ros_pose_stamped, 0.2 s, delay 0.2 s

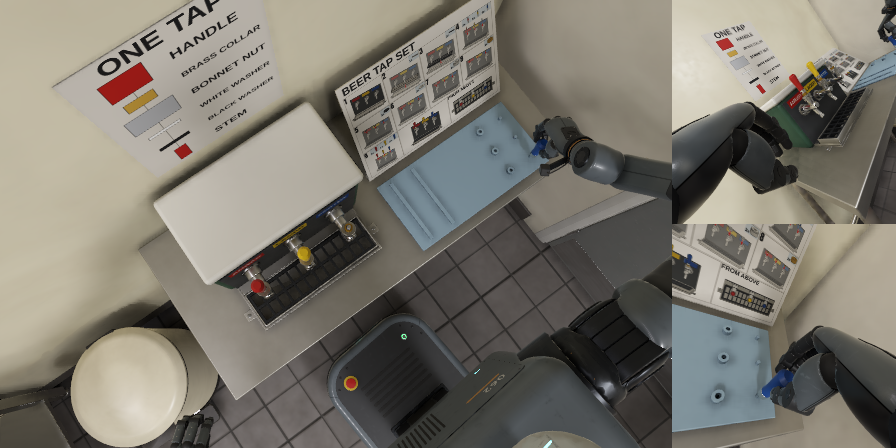R 326 -609 893, 1 0 -100, 82 -57 1, 17, tips 17 30 123, 25 64 125, 6 63 125, -13 42 57. L 331 371 976, 37 -39 -84, -61 59 -54, 22, tips 17 -27 123, 25 -66 124, 6 -66 125, -14 -66 121. Base. Camera 316 44 2107, 15 -13 -98, -65 -76 0
right_pose: {position: {x: 0.3256, y: -0.6091, z: 0.8930}, orientation: {x: 0.887, y: 0.462, z: 0.002, w: 0.003}}
right_gripper: {position: 0.0168}
right_thumb: {thumb_x: 0.0169, thumb_y: 0.0302, thumb_z: 0.1234}
right_index: {index_x: 0.0251, index_y: 0.0644, index_z: 0.1248}
right_middle: {middle_x: 0.0056, middle_y: 0.0625, middle_z: 0.1248}
right_ring: {ring_x: -0.0135, ring_y: 0.0418, ring_z: 0.0569}
left_pose: {position: {x: 0.3305, y: 0.3710, z: 0.9762}, orientation: {x: -0.371, y: 0.886, z: -0.260, w: 0.100}}
left_gripper: {position: 0.0220}
left_thumb: {thumb_x: 0.0165, thumb_y: -0.0274, thumb_z: 0.1232}
left_index: {index_x: 0.0252, index_y: -0.0659, index_z: 0.1245}
left_middle: {middle_x: 0.0056, middle_y: -0.0658, middle_z: 0.1249}
left_ring: {ring_x: -0.0143, ring_y: -0.0662, ring_z: 0.1210}
base: {forward: 0.0000, left: 0.0000, turn_left: 0.000}

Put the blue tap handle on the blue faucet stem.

right_pose: {position: {x: 0.3413, y: -0.5666, z: 0.9367}, orientation: {x: 0.876, y: 0.482, z: 0.002, w: 0.004}}
right_gripper: {position: 0.0018}
right_thumb: {thumb_x: 0.0177, thumb_y: 0.0398, thumb_z: 0.1210}
right_index: {index_x: 0.0252, index_y: 0.0598, index_z: 0.1236}
right_middle: {middle_x: 0.0056, middle_y: 0.0576, middle_z: 0.1229}
right_ring: {ring_x: -0.0134, ring_y: 0.0421, ring_z: 0.0562}
left_pose: {position: {x: 0.3304, y: 0.3712, z: 0.9762}, orientation: {x: -0.371, y: 0.886, z: -0.260, w: 0.100}}
left_gripper: {position: 0.0222}
left_thumb: {thumb_x: 0.0168, thumb_y: -0.0268, thumb_z: 0.1229}
left_index: {index_x: 0.0248, index_y: -0.0660, index_z: 0.1244}
left_middle: {middle_x: 0.0056, middle_y: -0.0656, middle_z: 0.1247}
left_ring: {ring_x: -0.0140, ring_y: -0.0659, ring_z: 0.1210}
